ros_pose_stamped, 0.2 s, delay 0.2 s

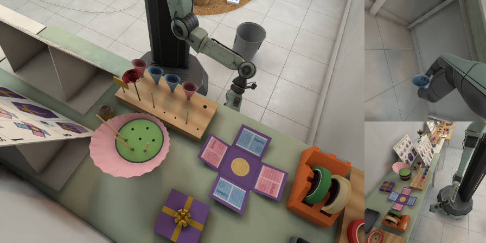R 449 323 491, 4 -46 -88, 99 13 -2, 18, tips 20 30 148, 20 80 150, 8 54 76, -13 52 67. Camera 944 165 1369, -46 -2 -89, -11 99 4
pose: {position: {x: 0.4486, y: 0.3232, z: 0.4912}, orientation: {x: 0.641, y: 0.729, z: -0.164, w: 0.175}}
gripper: {position: 0.0179}
thumb: {thumb_x: 0.0200, thumb_y: 0.0304, thumb_z: 0.1481}
index: {index_x: 0.0201, index_y: 0.0804, index_z: 0.1502}
middle: {middle_x: 0.0083, middle_y: 0.0543, middle_z: 0.0756}
ring: {ring_x: -0.0133, ring_y: 0.0522, ring_z: 0.0668}

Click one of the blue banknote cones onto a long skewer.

pose: {position: {x: 0.4486, y: 0.3231, z: 0.5085}, orientation: {x: 0.641, y: 0.729, z: -0.164, w: 0.175}}
gripper: {position: 0.0034}
thumb: {thumb_x: 0.0208, thumb_y: 0.0382, thumb_z: 0.1465}
index: {index_x: 0.0215, index_y: 0.0729, index_z: 0.1479}
middle: {middle_x: 0.0083, middle_y: 0.0535, middle_z: 0.0763}
ring: {ring_x: -0.0133, ring_y: 0.0523, ring_z: 0.0669}
